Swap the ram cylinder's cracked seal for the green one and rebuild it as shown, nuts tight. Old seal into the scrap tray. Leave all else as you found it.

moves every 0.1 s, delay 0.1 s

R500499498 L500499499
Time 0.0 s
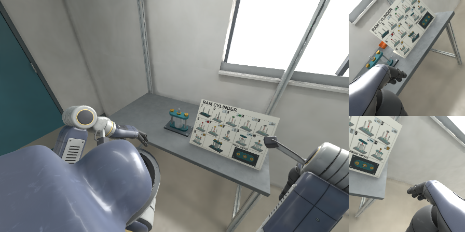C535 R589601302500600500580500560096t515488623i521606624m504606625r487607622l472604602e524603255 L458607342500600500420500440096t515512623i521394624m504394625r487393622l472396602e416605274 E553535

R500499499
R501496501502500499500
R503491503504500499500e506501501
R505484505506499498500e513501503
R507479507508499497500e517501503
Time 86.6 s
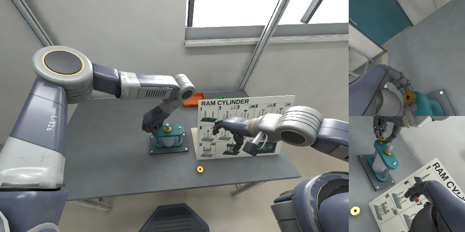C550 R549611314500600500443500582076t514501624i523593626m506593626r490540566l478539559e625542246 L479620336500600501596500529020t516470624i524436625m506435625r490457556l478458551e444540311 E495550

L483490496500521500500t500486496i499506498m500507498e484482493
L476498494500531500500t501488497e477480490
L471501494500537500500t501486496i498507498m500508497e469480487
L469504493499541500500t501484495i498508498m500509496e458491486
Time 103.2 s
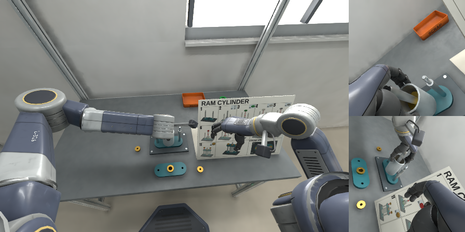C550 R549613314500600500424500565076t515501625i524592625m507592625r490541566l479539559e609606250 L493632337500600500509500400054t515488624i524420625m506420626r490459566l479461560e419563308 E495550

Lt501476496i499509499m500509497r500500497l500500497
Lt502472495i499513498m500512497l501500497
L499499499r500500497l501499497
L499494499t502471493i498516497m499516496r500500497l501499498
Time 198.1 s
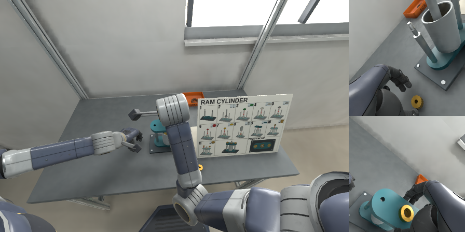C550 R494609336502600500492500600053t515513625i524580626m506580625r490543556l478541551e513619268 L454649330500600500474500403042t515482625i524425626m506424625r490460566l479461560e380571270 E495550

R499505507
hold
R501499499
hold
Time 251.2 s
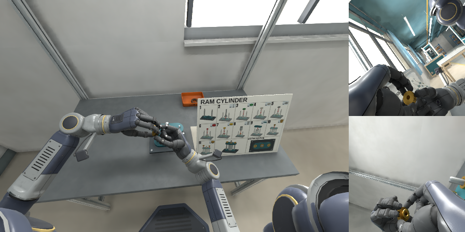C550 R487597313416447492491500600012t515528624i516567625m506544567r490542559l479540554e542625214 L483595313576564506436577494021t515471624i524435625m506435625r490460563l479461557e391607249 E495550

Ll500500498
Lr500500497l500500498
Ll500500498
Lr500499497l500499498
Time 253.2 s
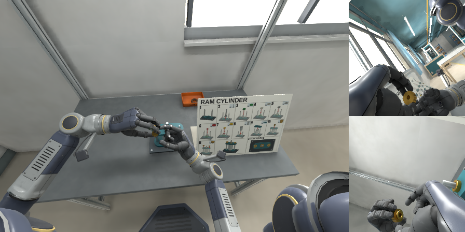C550 R493603314414450490490498599027t515518624i515576625m506544574r490540566l478539559e541625215 L483595313577564506436577494021t515471624i524435625m506436626r490457555l478458551e391607249 E495550

R529512496514493484500
R528507494519490478500
R526504493521489475500
R525504492522489475500
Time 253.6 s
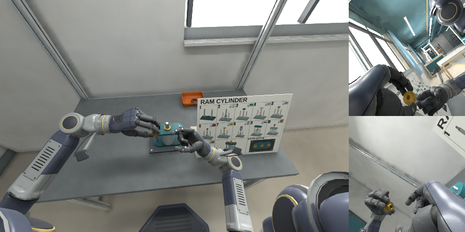C550 R505608311406483470474479594027t515518624i515576625m506544574r490540566l478539560e545630226 L483595313576564506436577494021t515471624i524435625m506436626r490457555l478458551e391607249 E495550

R525503491522489475500
R525503491522489475500 L501500499500499500500
R526505492522489474500 L503500501497494501500
R525505493521489476500 L505501503495489502500t499489497
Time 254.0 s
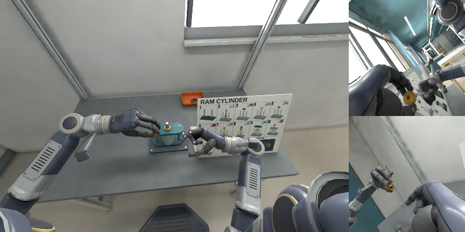C550 R515611307412524458452466581027t515518624i515576625m506544574r490540566l478539560e548633238 L483595313576564507436577492021t515471624i524435625m506436626r490457555l478458551e391608249 E495550

R520504495516492481500 L506502504495488502500
R514503497512494487500 L505501503495489502500
R511503497509495490500 L504501503495490502500
R511502498509496491500e513499509 L505501503495490502500e491488498
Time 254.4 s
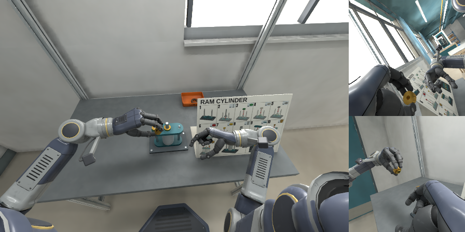C550 R523615306428555458434465567027t515518624i515576625m506544574r490540566l478539560e552634249 L485596316572568515436573475021t515471624i524435625m506436626r490457555l478458551e389606245 E495550

R511502498509496491500e520498505 L505501503495490502500t500488497i499506498m500507497e489485500
R512503498508496491500e522498503 L505501502496490502500e489483501
R512504498507496491500e521498503 L505501502496490502500m500508497
R512505498507496491500e519497502 L505501503496490502500
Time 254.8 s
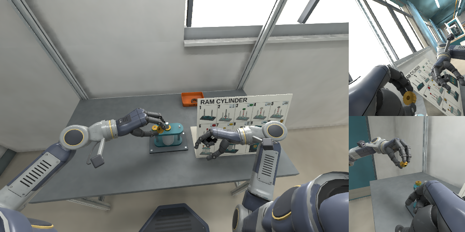C550 R529617305439569462426467558027t515518624i515576625m506544574r490540566l478539560e559633251 L487597317567571520439569460021t514471624i524436625m506436625r490457555l478458551e385600245 E495550

R512504498507496491500e518497502 L505501503495490501500
R511503498508496491500e517497501 L504501503495490502500e486465516
R512504499508497491500e517497501 L505500502496491502500e492476515
R513505499508496491500e517496500 L507500501496491501500e505508508
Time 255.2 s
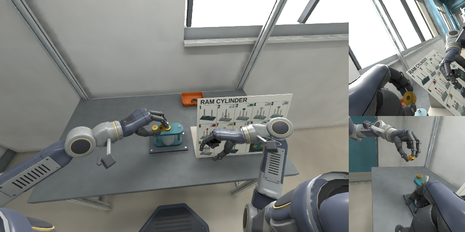C550 R535619305453582468417472549027t515518624i515576625m506544574r490540566l478539560e569632252 L489598320561575525445563446021t514472624i524436625m506436625r490457555l478458551e378585252 E495550

R514505499509496490500e518495500 L507500503495489501500e518538502
R515505499509496489500e517495499 L505500505494487502500
R515506499509496490500e515495499 L504501505494487502500
R517507499511494488500e515495497 L506502506494486503500
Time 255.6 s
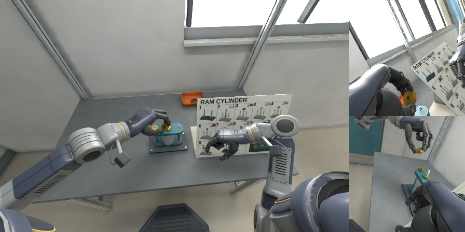C550 R542623305469592477411480541027t515518624i515576625m506544574r490540566l478539560e576630251 L492599322555579528454557432021t514472624i524436625m506436625r490457555l478458551e388602254 E495550

R524510499515492483500e519493493 L510503509491480504500
R527512498516492480500e521492488 L512505511487474505500t501485496i499506498e542518554
R523510498514494483500e518492486 L513505512486472505500t501484495m500508497e534489573
R515507499509495489500e513494488 L513503513487471505500e540478576
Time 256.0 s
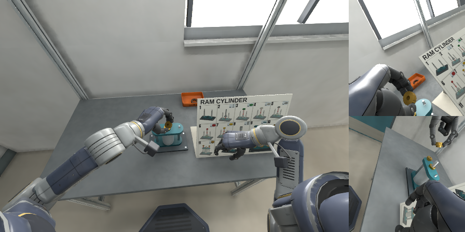C550 R552627306493600494404495529027t515518624i515576625m506544574r490540566l478539560e582627248 L495601326541586530475542413020t514471624i524436625m506436625r490457555l478458551e401611266 E495550

R507503499504498495500e506497494 L513503513488471505500e553480566
L513505513488472506500i499507498e558483552
L513507512487473506500e558484540
L511508511488475505500e551485528
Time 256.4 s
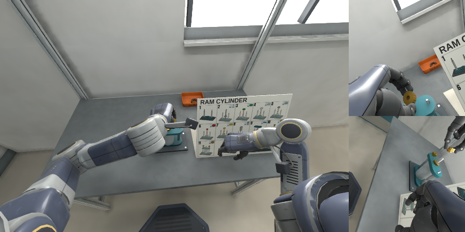C550 R555629306500600500403500526027t515518624i515576625m506544574r490540566l478539560e585626245 L500604332520595525517521404020t514471624i524436625m506436625r490457555l478458551e428602297 E495550

L510506508491481504500e532476524
L507505505493485503500e510452529
L503505505493486503500e504445527
L503506507492485503500e511451520
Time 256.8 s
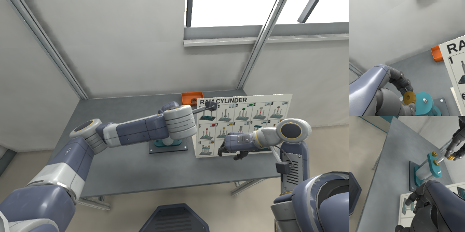C550 R555628306500600500403500526027t515518624i515576625m506544574r490540566l478539560e585626245 L503607335510598518539512409020t514471624i524436625m506436625r490457555l478458551e435591306 E495550

L507509509490481503500e522453516
L508510511489477504500e528457512
L507511510491480503500e526474506
L504513506494486502500e519489502
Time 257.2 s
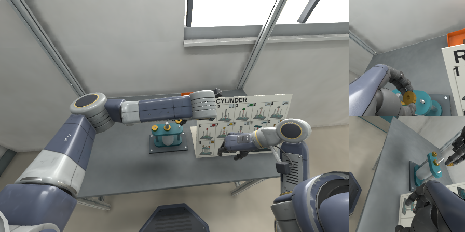C550 R555628306500600500403500526027t515518624i515576625m506544574r490540566l478539560e585626245 L506612339502600505564503423020t514471624i524436625m506436625r490457555l478458551e444570313 E495550

L501516502497493501500e508497500
L499515500e501498500
L498508498e498498500
Le499499500
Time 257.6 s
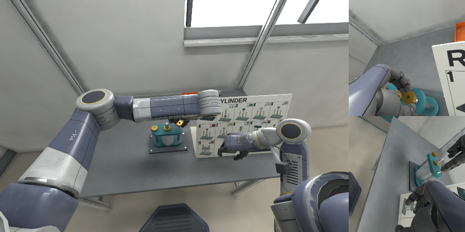C550 R555629306500600500403500526027t515518624i515576625m506544574r490540566l478539560e585626245 L507619340500600501571500430020t514471624i524436625m506436625r490457555l478458551e449567313 E495550

L500499499
hold
hold
Lt502484495m500509496
R497499499 L498499498
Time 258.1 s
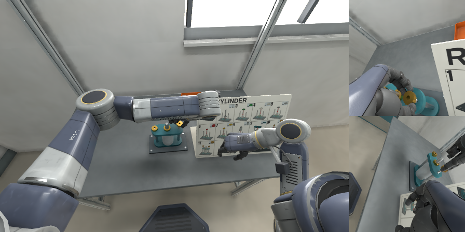C550 R555629306500600500403500526027t515518624i515576625m506544574r490540566l478539560e584626244 L507619340500600501571500430020t514471624i524436625m506436625r490457555l478458551e449568313 E495550

L497499498
R498500499 L498499499
hold
hold
